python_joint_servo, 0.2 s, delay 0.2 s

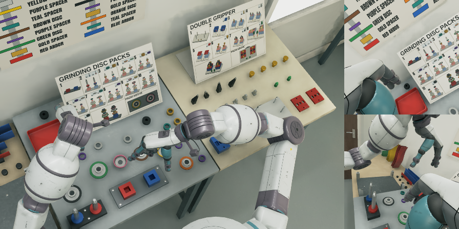R joints 122 51 -55 127 102 -70 36, 550 -25 253, -18 32 -93, 66 74 12, 83, tips 21 -14 152, 22 125 154, 8 54 93. L joints 119 34 -40 103 56 -115 46, 769 166 297, 0 0 -100, -100 0 0, 119, tips 21 14 152, 30 -130 154, 6 -130 154. Torso joints 280. Base. Camera 86 334 1676, 36 -33 -87, -50 -86 11
right.servo_j([2.137, 0.899, -0.953, 2.209, 1.774, -1.214, 0.629])
right.gripper.move(0.083)
right.move_thumb(0.021, -0.014, 0.152)
right.move_index(0.022, 0.125, 0.154)
right.move_middle(0.008, 0.054, 0.093)
left.servo_j([2.068, 0.589, -0.696, 1.804, 0.986, -2.009, 0.795])
left.gripper.move(0.119)
left.move_thumb(0.021, 0.014, 0.152)
left.move_index(0.030, -0.130, 0.154)
left.move_middle(0.006, -0.130, 0.154)
torso.move(0.280)
base.move(0.000, 0.000, 0.000)

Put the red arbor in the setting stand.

right.servo_j([2.241, 0.772, -1.047, 2.179, 1.691, -1.303, 0.670])
right.gripper.move(0.084)
right.move_thumb(0.021, -0.013, 0.152)
right.move_index(0.022, 0.130, 0.153)
